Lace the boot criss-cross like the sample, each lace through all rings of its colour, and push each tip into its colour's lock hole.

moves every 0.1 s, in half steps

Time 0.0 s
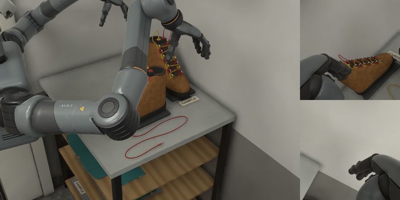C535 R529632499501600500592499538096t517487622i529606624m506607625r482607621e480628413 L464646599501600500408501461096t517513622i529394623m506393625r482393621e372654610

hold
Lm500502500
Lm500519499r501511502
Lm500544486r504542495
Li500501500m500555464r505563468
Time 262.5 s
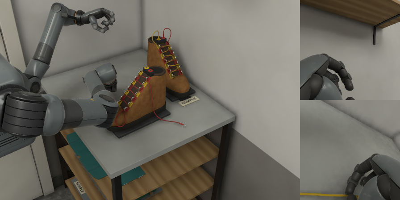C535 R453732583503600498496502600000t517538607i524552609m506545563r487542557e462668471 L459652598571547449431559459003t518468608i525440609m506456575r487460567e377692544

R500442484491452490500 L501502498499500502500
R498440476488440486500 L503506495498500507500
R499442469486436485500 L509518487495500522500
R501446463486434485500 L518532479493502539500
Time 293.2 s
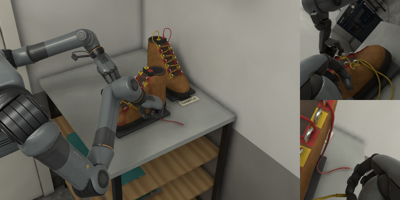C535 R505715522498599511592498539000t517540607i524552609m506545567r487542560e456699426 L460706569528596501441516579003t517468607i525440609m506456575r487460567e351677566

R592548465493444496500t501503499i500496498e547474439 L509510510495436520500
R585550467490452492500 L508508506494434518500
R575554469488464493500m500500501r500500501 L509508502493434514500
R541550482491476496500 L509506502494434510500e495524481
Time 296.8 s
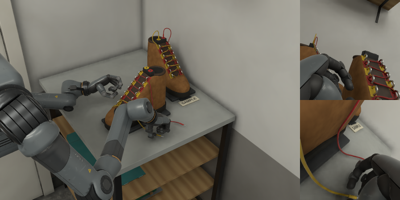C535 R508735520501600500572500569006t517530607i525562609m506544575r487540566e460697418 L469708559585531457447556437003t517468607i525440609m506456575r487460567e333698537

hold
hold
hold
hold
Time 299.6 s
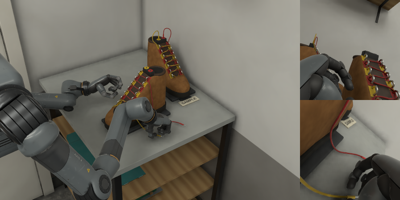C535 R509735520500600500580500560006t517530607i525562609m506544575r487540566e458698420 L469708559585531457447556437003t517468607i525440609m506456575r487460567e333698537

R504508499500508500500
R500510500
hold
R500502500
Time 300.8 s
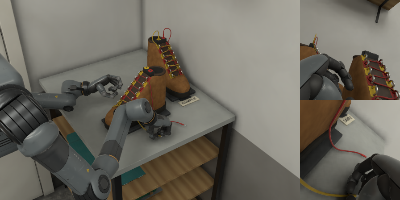C535 R510736520500600500582500558000t517536607i525554609m506544575r487540566e457698421 L469708559585531457447556437003t517468607i525440609m506456575r487460567e333698537

Rt500503500i499495500
Rt500504500
R500502500t501500500i500499499
Rt501502499i500497498m500500499r500500499
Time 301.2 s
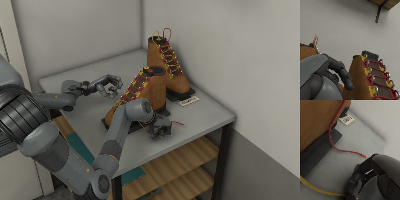C535 R510736520500600500582500558000t517537608i524552609m506544575r487540566e457698421 L469708559585531457447556437003t517468607i525440609m506456575r487460567e333698537

Rt501504497i499495496m500500497r500500497
Rt501506497i499494496
Rm500500497r500500497
Rt502506498i500493496m500500497r500500497
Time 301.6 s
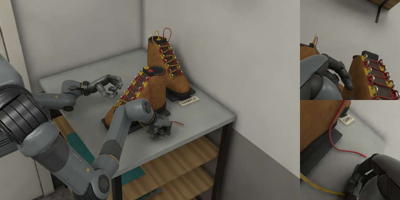C535 R510736520500600500582500558000t516537607i524552609m506544571r487540563e457698421 L469708559585531457447556437003t517468607i525440609m506456575r487460567e333698537

Rm500500497r500500497
Rm500500497r500500497
hold
Rm500500497r500501497
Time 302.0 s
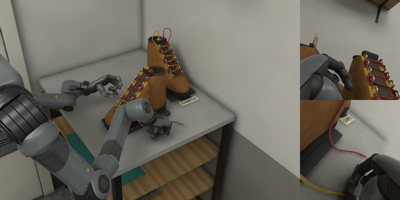C535 R510736520500600500582500558000t517537607i524552609m506544568r487541559e457698421 L469708559585531457447556437003t517468607i525440609m506456575r487460567e333698537

hold
Rm500500497r500501498
hold
R500500500
R500496500500498500500m500501499r500501499
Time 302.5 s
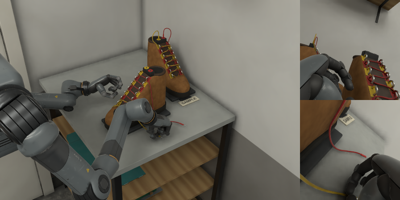C535 R510736520500600500582500558000t517537607i524552609m506544564r487542557e457698421 L469708559585531457447556437003t517468607i525440609m506456575r487460567e333698537

R500490500498496500500
R498484500494484499500
R499478502489470498500
R499478502485454497500
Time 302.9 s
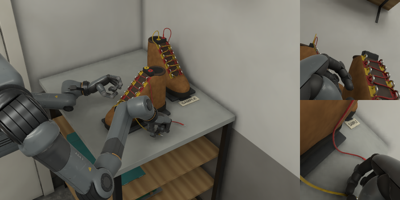C535 R509733520500600496574503567000t517537607i524552609m506545564r486543556e461696420 L469708559585531457447556437003t517468607i525440609m506456575r487460567e333698537

R497480503481442496500
R495482503479438497500
R495482503479436499500
R494482501479436497500
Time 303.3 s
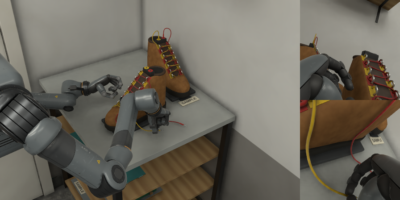C535 R509729520508598482537514592000t517537607i524552609m506545564r486543556e470689421 L469708559585531457447556437003t517468607i525440609m506456575r487460567e333698537

R496482501481436496500
R494482501481436498500
R494482501481434496500
R494480499483434496500
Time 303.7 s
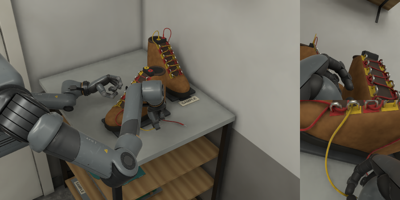C535 R508725520523594474490529595000t517537607i524552609m506545564r486543556e478681424 L469708559585531457447556437003t517468607i525440609m506456575r487460567e333698537

R494478499485434497500
R494478499485434497500
R494476499486434495500
R492474500488434495500
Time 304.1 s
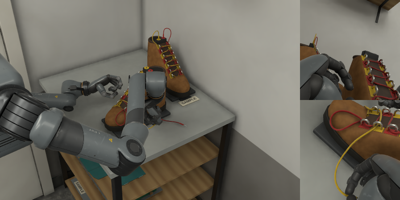C535 R507720520538590479447540575000t517537607i524552609m506545564r486543556e483673428 L469708559585531457447556437003t517468607i525440609m506456575r487460567e333698537

R489472498491434496500
R487468499493434496500
R484464500495434495500
R474460502498434492500
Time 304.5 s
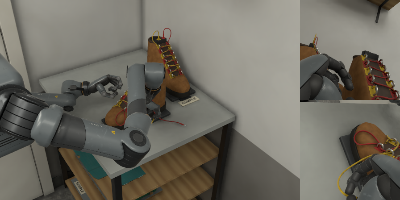C535 R505713520548587496420546537000t517537607i524552609m506545564r486543556e486668430 L469708559585531457447556437003t517468607i525440609m506456575r487460567e333698537

R463454507502434489500
R442456516502436489500
R422462525498438492500
R416476535495446495500
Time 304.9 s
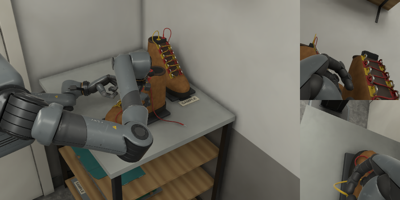C535 R492704524550584521415553495000t517537607i524552609m506545564r486543556e488664432 L469708559585531457447556437003t517468607i525440609m506456575r487460567e333698537

R422488544491458498500
R440498548492474500500
R459506551496488501500
R476508547
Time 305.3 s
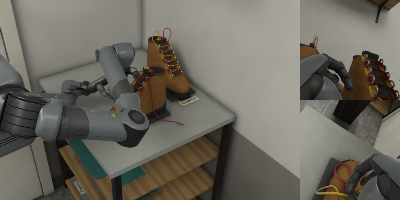C535 R478703535546584528419553474000t517537607i524552609m506545564r486543556e485662445 L469708559585531457447556436003t517468607i525440609m506456575r487460567e333698537

R489506540500500502500
R498502527
R504498516
R505498505
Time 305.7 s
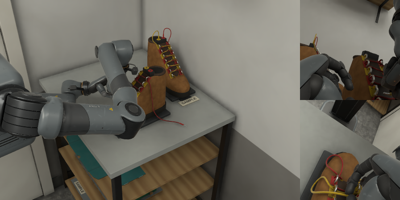C535 R477703542545585528419552474000t517537607i524552609m506545564r486543556e483661451 L469708559585531457447556436003t517468607i525440609m506456575r487460567e333698537

hold
hold
R500500500
hold
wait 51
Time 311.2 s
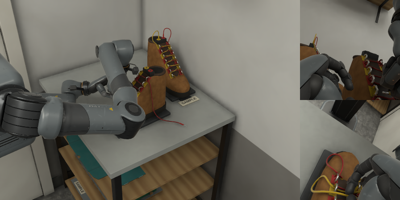C535 R478703542545585528419552474000t517537607i524552609m506545564r486543556e483661451 L469708559585531457447556437003t517468607i525440609m506456575r487460567e333698537

R502504500
R502508501500502500500
R504508501
R504506501 L500500500502502500500
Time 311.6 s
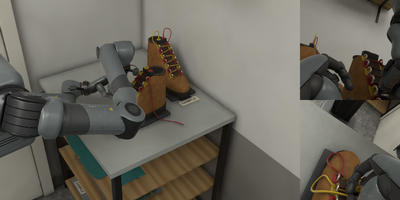C535 R478705542545585528419552474000t517537607i524552609m506545564r486543556e482661451 L469708559585531457447556437003t517468607i525440609m506456575r487460567e333698537

R505502503 L500498500
R505496505
R507492504 L500498500502502500500
R507492504
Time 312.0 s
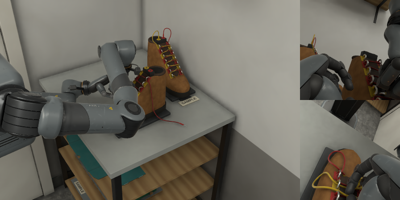C535 R480704543545585528418552474000t517537607i524552609m506545564r486543556e482661452 L469708559584532456446557438003t517468607i525440609m506456575r487460567e333697539

R507494504 L500500500502500501500
R507494504 L500500500502500501500
R505498505
R503500503 L500498500502502500500
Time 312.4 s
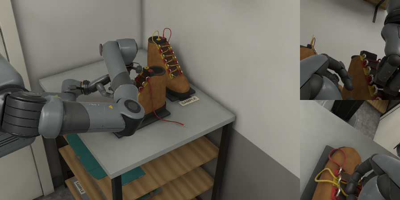C535 R481703544545585528418552474000t517537607i524552609m506545564r486543556e482660453 L469708559584533456445558439003t517468607i525440609m506456575r487460567e333697539

R500502502
R499500502 L500500502502502500500
R497500505
R496500507 L500500500502500501500
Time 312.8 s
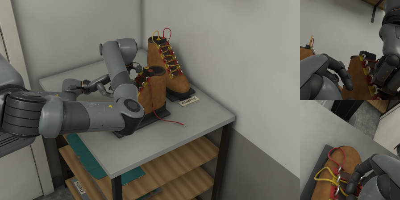C535 R481703545546585527419552474000t517537607i524552609m506545564r486543556e482660454 L469708559583533456445559441003t517468607i525440609m506456575r487460567e333696540

R494500508
R494500508 L500498500502502500500
R494500508
R494500508 L500500500502502500500
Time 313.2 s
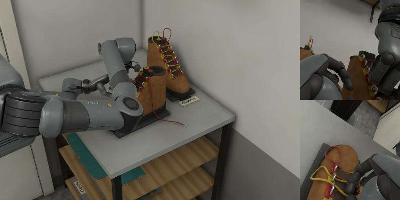C535 R479704546546585527419552474000t517537607i524552609m506545564r486543556e481660456 L469707559583534455444559442003t517468607i525440609m506456575r487460567e333696541

R494500508 L500500500
R494500508
R494500508 L500500500502500501500
R493500506
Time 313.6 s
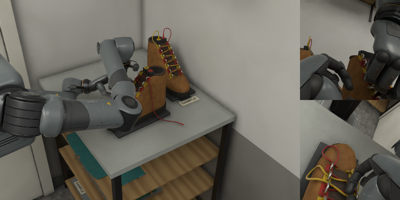C535 R478704548546585528419552474000t517537607i524552609m506545564r486543556e480659457 L469707559582535456444560443003t517468607i525440609m506456575r487460567e333695542

R497500503
hold
L500498500
hold
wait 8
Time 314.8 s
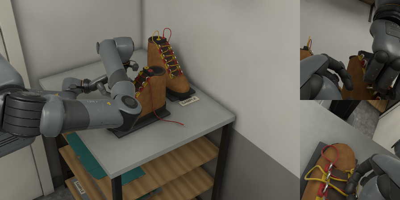C535 R478704548545585528419552475000t517537607i524552609m506545564r486543556e480659458 L469707559582535456444560443003t517468607i525440609m506456575r487460567e333695542

L523486478500504498500
L544474460500508498500
L537480466
L518494481
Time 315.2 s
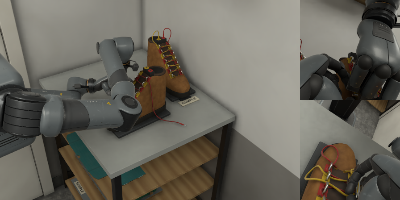C535 R478704548545585528418552475000t517537607i524552609m506545564r486543556e480659458 L476704553581535453442560445003t517468607i525440609m506456575r487460567e338696543

L506500490
L503498495
L503500497
hold
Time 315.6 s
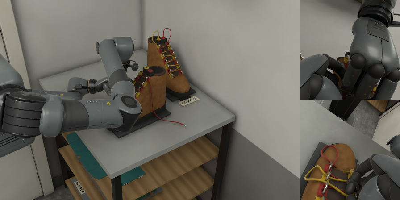C535 R478704548546585528419552475000t517537607i524552609m506545564r486543556e480659458 L477703552581535453442560445002t518467607i525440609m506456575r487460567e338697542

Lt500498501i500503500
Lt499495501i499505500
hold
Li499505500
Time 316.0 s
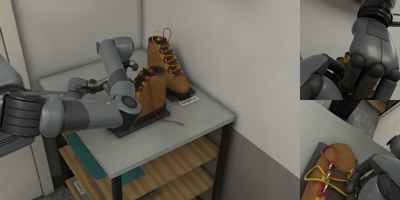C535 R478704548546585528419552475000t517537607i524552609m506545564r486543556e480659458 L476703552581535453442560445000t518463607i525445609m506456575r487460567e338697542

Lt499503501i499505500
Li499505499
Lt500500499i500501499m500500499r500500499
Lt500496498i500502497m500500497r500500498
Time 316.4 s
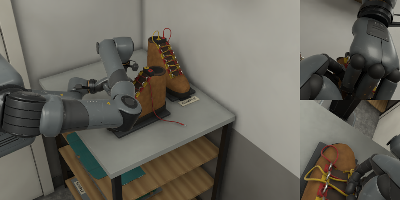C535 R478704548546585528419552475000t517537607i524552609m506545564r486543556e480659458 L476703552581535453442560445000t518464607i524448609m506456575r487460566e338697542

Lt501493497i500504496r500500497
Lm500500497r500500497
Lm500500497r500500497
Lt500495499m500500497r500500497
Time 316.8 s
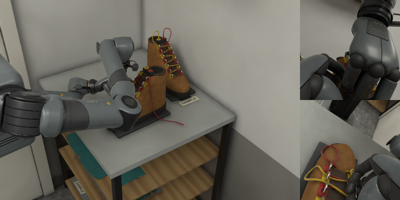C535 R478704548546585528419552475000t517537607i524552609m506545564r486543556e480659458 L477704552581535453442560445000t518462606i524448608m506456570r487460563e338697542

Li500505498m500500497r500500497
Lm500500497r500500497
hold
Lt500495498i499506497m500500497r500499497
hold
Rt501507497
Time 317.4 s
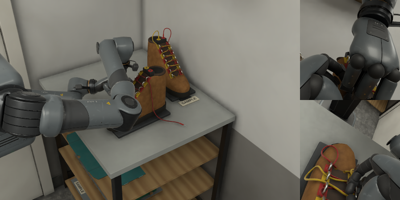C535 R478704548546585528419552475000t517537607i524552609m506545564r486543556e480659458 L476703552581534453442560445000t518462607i524448609m506456565r487459557e338697542

Rt501505498i500496497m500500502r500499502 Lm500499498r500499499
Rt500501499i500501498m500499507r500499505
Rt500498500i500505499m500499507r500498509
Ri500505500m500500506r500499508
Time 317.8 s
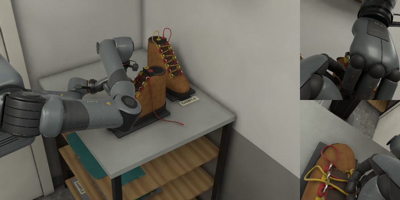C535 R478704548546585528419552475000t517537607i525555608m506544570r487541563e480659458 L476703552581535453442560445000t517462606i524448609m506455564r487458557e338697542

Rt500497501i500504501m500500506r500499505
Rt500499501m500500504
R500498498
R501496494t500497500i500502500
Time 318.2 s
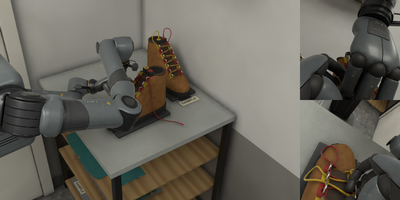C535 R477703548546585528419552474000t517535608i525558609m506544575r487540566e480659458 L476704552581535453442560445000t517462606i524448609m506455564r487458557e338697542

R501490485i500503500 L502500500500498502500
R503486477503502503500 L500500500501494506500
R510484465509506512500 L500498498503480520500
R520484454517512520500 L498498499507466535500t502496499i500503498r500499499
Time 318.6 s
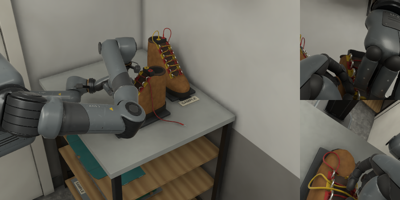C535 R479700542541586531415548480003t517532608i525561609m506544575r487540566e483661451 L476704553581544462442555440000t516461606i524449608m506455564r487458557e337699538

R530486445531518534500 L497494497512454549500t502498500i500503499r500499500
R538488443540522546500 L495492497514444556500t502497499i500504498e542538411
R542492444545524551500 L496494501513440561500t501496498
R541494447545524551500 L497494503511440563500t501494498i499506497e592510480
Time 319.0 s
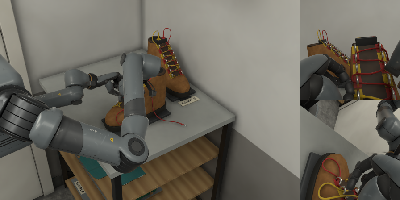C535 R486698531519583552402518506004t517532608i525561609m506544575r487540566e485671427 L475705554563578497451537421000t517460607i524449609m506455564r486457557e346706521

R537496450543524551500 L498494500512446557500t501496498i500504497e597492528
R534498455540524548500 L498494500511454547500t501498499i500503498m500500502r500501501e594484541
R527498467533518535500 L498496500508468531500m500500503r500501502e570484532
R519498477522512523500 L500496500504484517500r500501503
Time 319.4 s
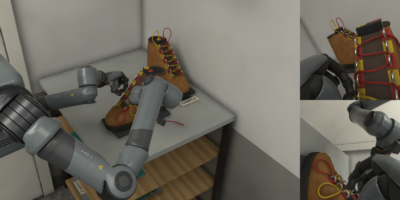C535 R492696522504570572404484521004t517532608i525561609m506544575r487540566e477681409 L473704554535592518467530410000t517460607i524450609m506455566r487458558e364704527

R508500490511506512500 L500498502502494508500e517492512
Lm500501501
Li500502499
hold
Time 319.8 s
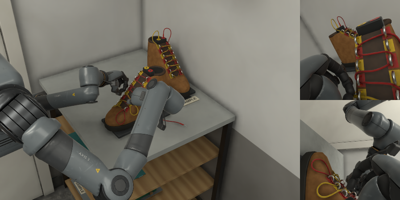C535 R493697522503568574405480522004t517532608i525561609m506544575r487540566e475683407 L473704555533593519468529410000t517460607i524450609m506456567r487458560e366703528

L500500498
hold
hold
hold
hold
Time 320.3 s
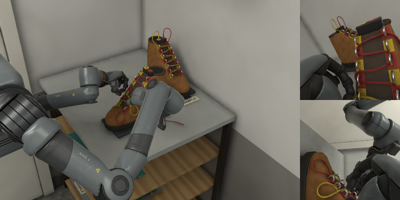C535 R493697522503568574405480522004t517532608i525561609m506544575r487540566e475683407 L473704555533592519468530410000t517460607i524450609m506456567r487458560e366703528

R500500502490504502500 L499500502
R503500503478508503500 L495498505
R506502507464514505500 L491496513
R509506512452524507500 L487498522500500502500
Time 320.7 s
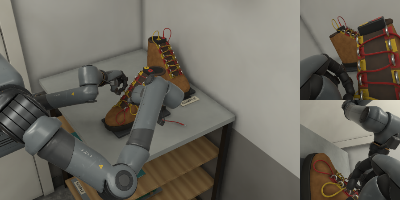C535 R494697522505579562407482531004t517532608i525561609m506544575r487540566e478680410 L472703556533592519468530410000t516460607i524449609m506456567r487458560e365703529

R510506514447532509500 L487504538501500512500
R510506514449540508500 L485510555499500523500
R511508512455548509500 L484518578494504534500
R509510512463554509500 L484528594485512541500i500503498r500500499
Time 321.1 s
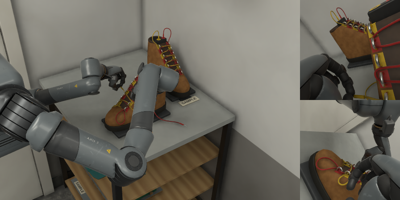C535 R496700524512596525422494562004t517532608i525561609m506544575r487540566e484673417 L468706568518597517462522410000t516460607i524449609m506456567r487458560e366701534

R508510515473558509500 L480536602474524537500m500499499e512470557
R508508515481562507500 L475544601468536528500i500502498
R503508514487566507500 L469550594469546518500i500503498
R503508512496568507500 L465554585477552506500
